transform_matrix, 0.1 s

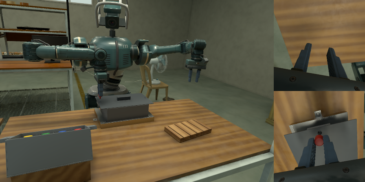R 321 -139 158, 0 -1 -100, -100 0 0, 17. L 388 413 225, -1 0 -100, -35 -94 0, 33. Base. Camera 1243 -317 492, -87 37 -32, 37 93 6
right matrix: -0.004 -1.000 0.004 0.321 -1.000 0.004 -0.007 -0.139 0.006 -0.004 -1.000 0.158; gripper: 0.017
left matrix: 0.938 -0.347 -0.008 0.388 -0.347 -0.938 0.001 0.413 -0.008 0.002 -1.000 0.225; gripper: 0.033
base: 0.000 0.000 0.000

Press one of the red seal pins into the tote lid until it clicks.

right matrix: -0.004 -1.000 0.003 0.321 -1.000 0.004 -0.005 -0.139 0.005 -0.003 -1.000 0.158; gripper: 0.009
left matrix: 0.938 -0.347 -0.009 0.388 -0.347 -0.938 0.000 0.413 -0.008 0.003 -1.000 0.225
